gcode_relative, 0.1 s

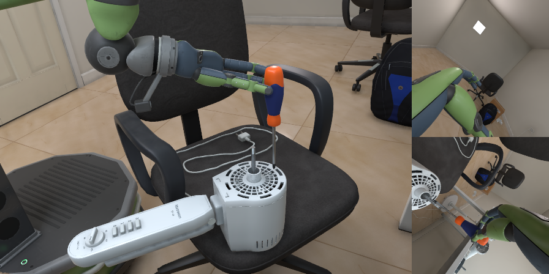R 42 -793 777, 3 -99 -14, 97 7 -25, 20, tips 27 49 145, 24 87 145, 6 82 147. L 532 -86 1014, 38 -88 -27, -92 -36 -12, 118, tips 15 27 141, 23 -110 144, 6 -110 144. Camera -432 -980 987, 72 47 -52, 50 -86 -10

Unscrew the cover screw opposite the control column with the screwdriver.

T1 G91 G1 X1.7 Y2.4 Z0.0 A0.0 B0.0 C-7.8 S5.6
